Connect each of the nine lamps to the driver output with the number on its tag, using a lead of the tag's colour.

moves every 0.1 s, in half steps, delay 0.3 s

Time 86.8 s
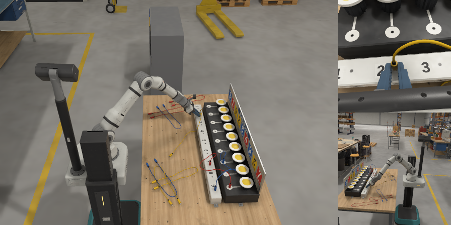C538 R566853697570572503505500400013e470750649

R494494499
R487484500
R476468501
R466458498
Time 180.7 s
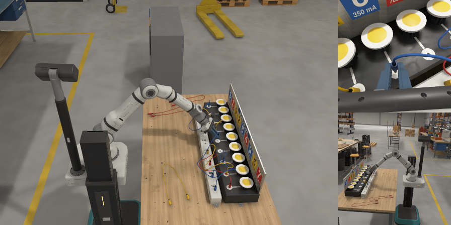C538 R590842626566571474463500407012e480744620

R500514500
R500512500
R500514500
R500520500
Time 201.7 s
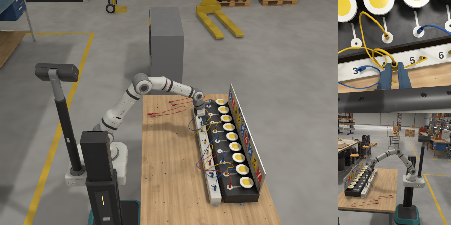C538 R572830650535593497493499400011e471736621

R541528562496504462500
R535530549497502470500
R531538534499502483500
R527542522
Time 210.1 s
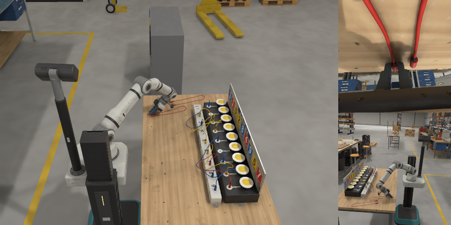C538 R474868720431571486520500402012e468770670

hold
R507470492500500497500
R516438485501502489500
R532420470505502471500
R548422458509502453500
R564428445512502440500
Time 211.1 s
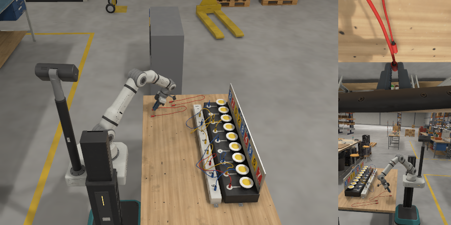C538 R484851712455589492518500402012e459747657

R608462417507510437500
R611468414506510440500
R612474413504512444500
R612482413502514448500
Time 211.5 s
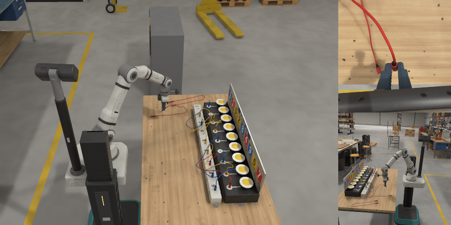C538 R503840697500600500513500401012e449730640

R614488415500514452500
R614494415500516457500
R615502416499516463500
R614512419497518467500
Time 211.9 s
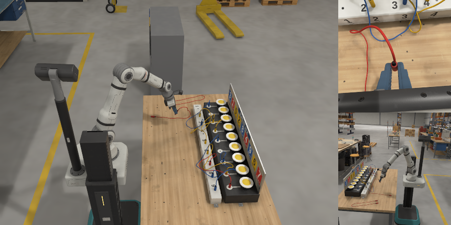C538 R529834677542591502503500400012e446724628

R611524422496518472500
R601536432497518477500
R586546444498514484500
R565552463498510491500
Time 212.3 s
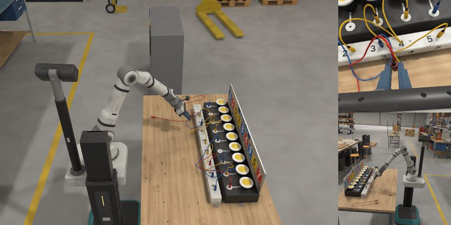C538 R549834662562579496494500400012e453727626

R543550477499504496500
R521532491
R508512497
hold
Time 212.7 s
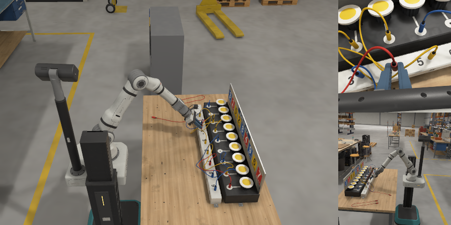C538 R566843650569571489484500401012e466735627

hold
hold
R500506503
R500512503499500498500
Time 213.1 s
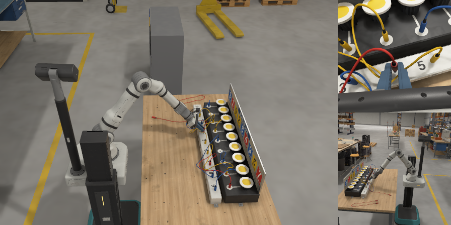C538 R569847649570571489484500401012e469738628

R501514502
R501514502
R500514500
R500516500
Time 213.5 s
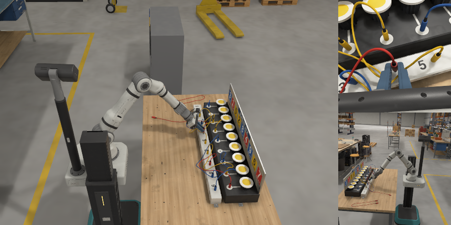C538 R569848649570570489484500401012e470738628

R500520500
R500528500
R501532502501500502500
R501534502
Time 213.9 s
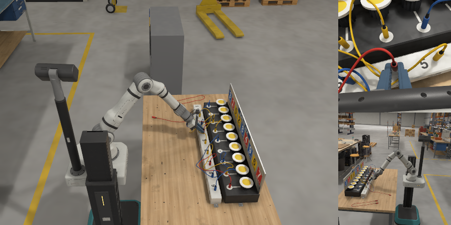C538 R569851649571570488484500401012e471740629

R501532502
R501530502
R501518502
R501508502
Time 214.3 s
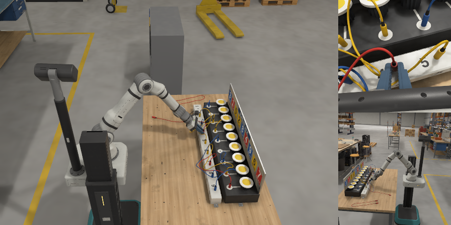C538 R569853649572568488484500401012e473741630

R501500502
R501496502
hold
hold
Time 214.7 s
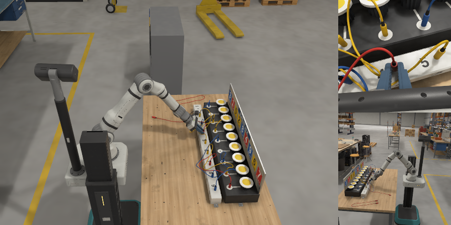C538 R569853649571569488484500401012e472741630

R498494501500500500510
R498494501500500500507
hold
R498498501
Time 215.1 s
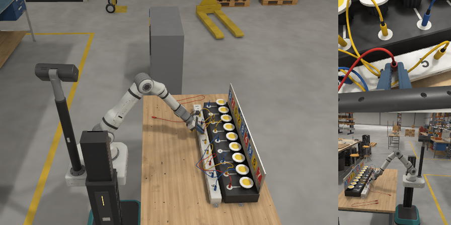C538 R569853649570570488484500401012e472741630

R500502500500500500514
R493496501
R481484502
R472468504
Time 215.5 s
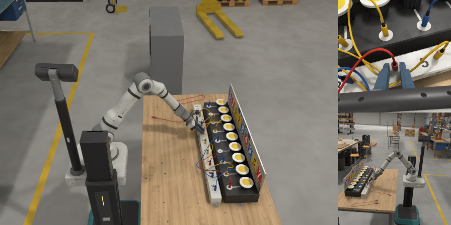C538 R569852649570570488484500401019e472740630

R468454504
R466440506
R468432504
R471430505
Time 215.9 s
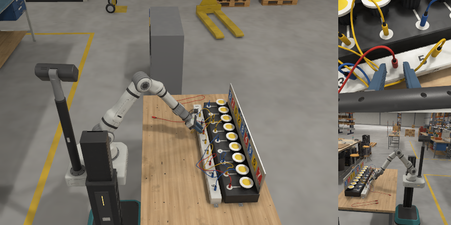C538 R565848650570570488484500401033e466735628

R472430504
R471430505
R472432504
R484456502
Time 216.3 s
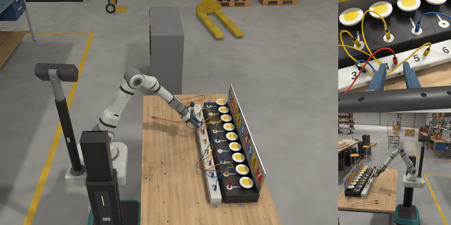C538 R560835651570570488484500401033e458729626

R494484499
hold
hold
R500500500
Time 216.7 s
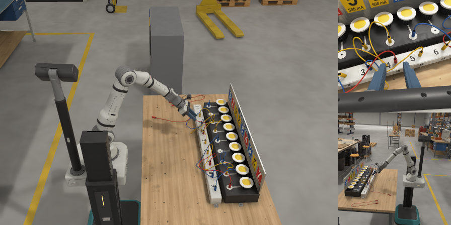C538 R554822652570570488484500401033e448724622

B504500500
B512500500
B521500501
B529500501
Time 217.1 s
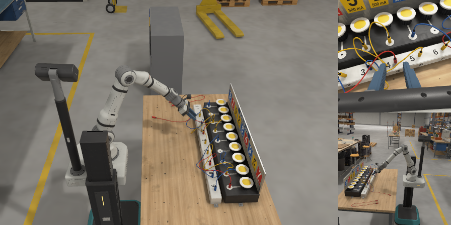C538 R554823652570570488484500401033e449724622

B536500501
B542500502
B547500503
B551500503
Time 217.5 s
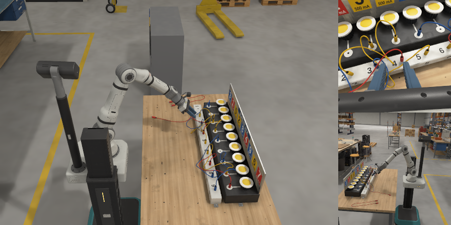C538 R554823661570570488484500401033e448724634

B553500504
B553501504
B552501505
B549501504
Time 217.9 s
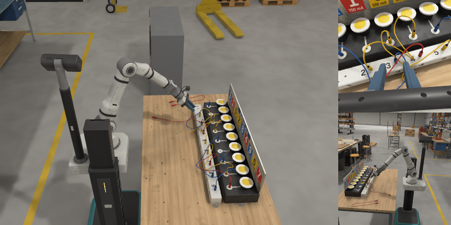C538 R554823678570570488484500401033e448724649

B544501503
B539501502
B532501501
B524502500
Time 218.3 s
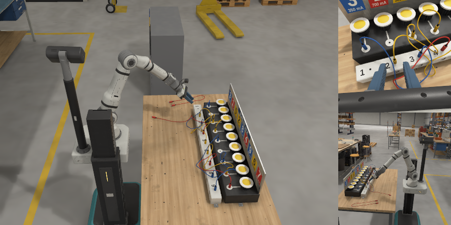C538 R552823704570570489485500401033e447724675

B516502499
hold
hold
hold
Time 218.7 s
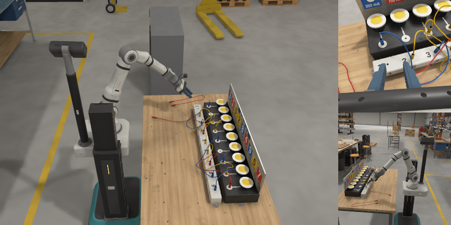C538 R552823717570570489486500401033e446724686

hold
hold
hold
hold
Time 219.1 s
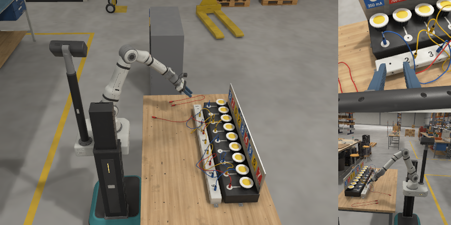C538 R552823717570570490486500401033e446724686

R496500498502502509500 B500500500
R490502497503504520500
R479504493505504529500
R465508491505504536500
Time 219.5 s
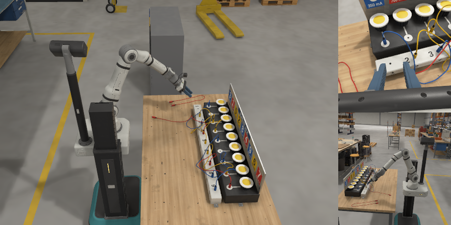C538 R552823717570571489485500401033e446724686

R447510488508506547500
R431516485510508555500
R415522482514508560500
R407526481515508565500
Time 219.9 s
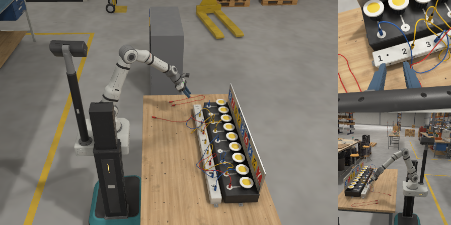C538 R548823716556582490483500401033e446723684

R400530479516508566500
R398536480516508566500
R396542480517508565500
R394548481517508565500
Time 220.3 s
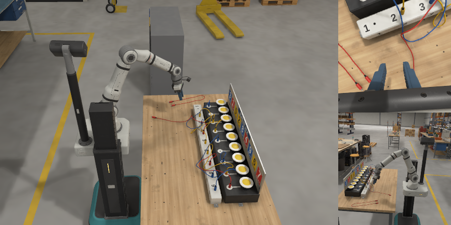C538 R529828712512599497477500403033e448723681

R394558481519510564500
R398566483519510564500
R411574486517508558500
R429574489514506547500
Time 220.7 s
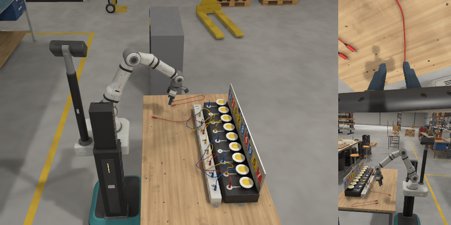C538 R508837708468594510472501404033e456727679

R452568497512504531500
R469556499506502518500
R486532501
R496512501
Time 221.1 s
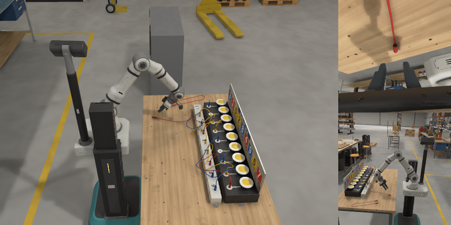C538 R491852706437574522466500406033e471737678

hold
hold
R492516506
R481534512
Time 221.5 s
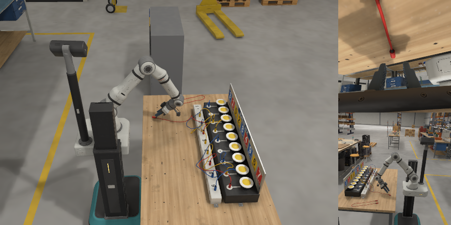C538 R488858706434571524466500406033e474740679

R477540513
R481536512
R483528508
R488520504
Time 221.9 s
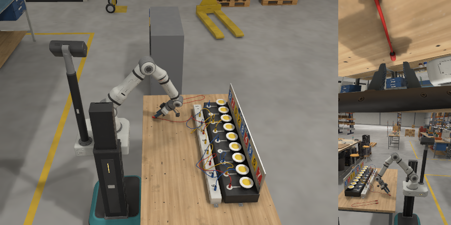C538 R487861707434571524466500406033e475741680

R494510502
hold
hold
R500500500500500500467
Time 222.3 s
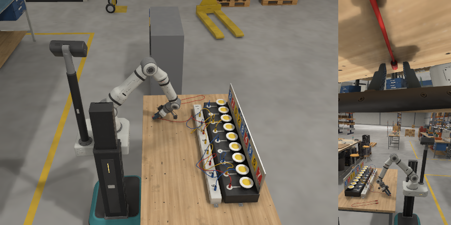C538 R483868709434571524466500406033e478744683

hold
hold
hold
hold
hold
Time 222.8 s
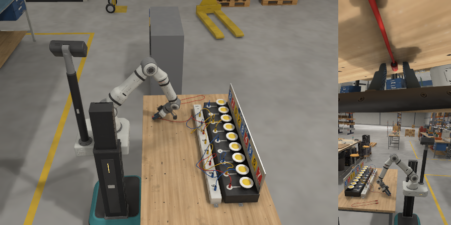C538 R483868709434571524466500406022e478744683

hold
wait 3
R507468492
R517438479499498496500
R537420459495492484500
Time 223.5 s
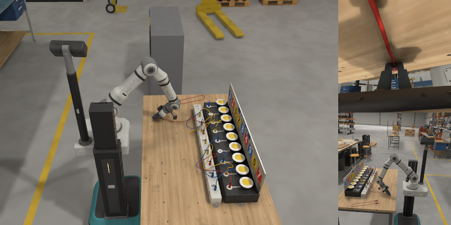C538 R483868709434571524466500406011e478744683

R554422438491488472500
R571428422489486466500
R578436412488484461500
R585444407489484460500
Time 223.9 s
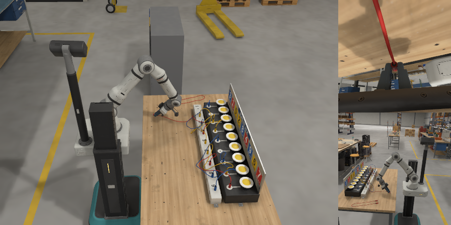C538 R488856703439576520469500405011e468734677

R589450403489484460500
R593458401491484459500
R595462401493484458500
R595466401494484459500
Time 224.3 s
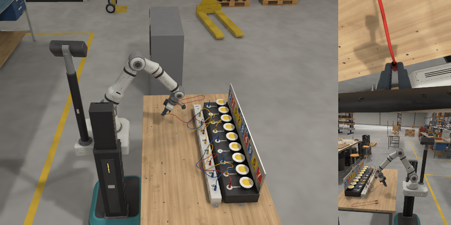C538 R505843685460591509479501402011e457726669

R594472399494484459500
R599476399495484458500
R599478399497484457500
R600482400498484458500
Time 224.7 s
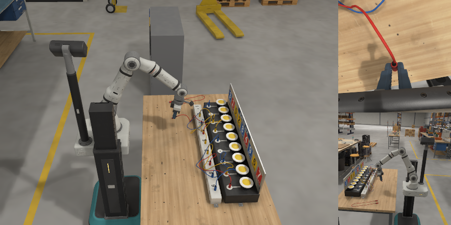C538 R522835667484599503489501401011e454724664

R600486400500484457500
R600492400501484459500
R600496400503484458500
R602500403503484458500
